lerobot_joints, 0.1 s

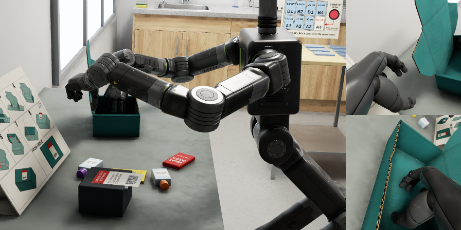R joints 63 29 -54 86 84 -76 -38, 510 -70 867, -1 1 -100, 13 99 0, 53, tips 15 12 124, 24 80 126, 6 80 125, -10 40 66, -21 39 59. L joints 78 52 -62 82 105 -54 -10, 592 203 1003, 3 -43 -90, -79 55 -28, 53, tips 15 -13 124, 24 -81 126, 6 -80 125, -10 -40 66, -21 -39 59. Torso joints 253. Base. Camera 331 1828 1490, -1 -95 -30, -100 -1 4
{"right_j1.pos": 63.3, "right_j2.pos": 29.0, "right_j3.pos": -53.7, "right_j4.pos": 85.6, "right_j5.pos": 84.0, "right_j6.pos": -76.4, "right_j7.pos": -37.9, "right_grip.pos": 55, "right_thumb_x.pos": 14.7, "right_thumb_y.pos": 12.0, "right_thumb_z.pos": 124.2, "right_index_x.pos": 23.9, "right_index_y.pos": 80.0, "right_index_z.pos": 125.5, "right_middle_x.pos": 5.9, "right_middle_y.pos": 80.2, "right_middle_z.pos": 124.9, "right_ring_x.pos": -9.7, "right_ring_y.pos": 40.2, "right_ring_z.pos": 66.3, "right_little_x.pos": -21.0, "right_little_y.pos": 38.9, "right_little_z.pos": 59.5, "left_j1.pos": 78.2, "left_j2.pos": 51.6, "left_j3.pos": -62.0, "left_j4.pos": 82.4, "left_j5.pos": 105.3, "left_j6.pos": -53.6, "left_j7.pos": -10.0, "left_grip.pos": 55, "left_thumb_x.pos": 14.9, "left_thumb_y.pos": -12.7, "left_thumb_z.pos": 124.5, "left_index_x.pos": 23.6, "left_index_y.pos": -80.7, "left_index_z.pos": 125.7, "left_middle_x.pos": 6.4, "left_middle_y.pos": -79.9, "left_middle_z.pos": 124.8, "left_ring_x.pos": -10.0, "left_ring_y.pos": -40.1, "left_ring_z.pos": 66.0, "left_little_x.pos": -21.4, "left_little_y.pos": -38.6, "left_little_z.pos": 59.0, "t1.pos": 252.5, "forward.pos": 0.0, "left.pos": 0.0, "turn_left.pos": 0.0}

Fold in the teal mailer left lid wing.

{"right_j1.pos": 62.2, "right_j2.pos": 28.9, "right_j3.pos": -54.5, "right_j4.pos": 84.9, "right_j5.pos": 83.3, "right_j6.pos": -75.8, "right_j7.pos": -38.6, "right_grip.pos": 57, "right_thumb_x.pos": 15.7, "right_thumb_y.pos": 15.0, "right_thumb_z.pos": 124.2, "right_index_x.pos": 23.8, "right_index_y.pos": 82.0, "right_index_z.pos": 126.0, "right_middle_x.pos": 5.9, "right_middle_y.pos": 86.0, "right_middle_z.pos": 126.5, "right_ring_x.pos": -9.7, "right_ring_y.pos": 40.2, "right_ring_z.pos": 66.0, "right_little_x.pos": -21.1, "right_little_y.pos": 39.6, "right_little_z.pos": 58.8, "left_j1.pos": 80.1, "left_j2.pos": 44.8, "left_j3.pos": -62.2, "left_j4.pos": 74.0, "left_j5.pos": 104.2, "left_j6.pos": -54.8, "left_j7.pos": -11.9, "left_grip.pos": 55, "left_thumb_x.pos": 14.8, "left_thumb_y.pos": -12.8, "left_thumb_z.pos": 124.5, "left_index_x.pos": 23.7, "left_index_y.pos": -80.6, "left_index_z.pos": 125.8, "left_middle_x.pos": 6.5, "left_middle_y.pos": -80.0, "left_middle_z.pos": 124.8, "left_ring_x.pos": -10.1, "left_ring_y.pos": -40.1, "left_ring_z.pos": 66.1, "left_little_x.pos": -20.7, "left_little_y.pos": -38.7, "left_little_z.pos": 58.2, "t1.pos": 251.7, "forward.pos": 0.0, "left.pos": 0.0, "turn_left.pos": 0.0}
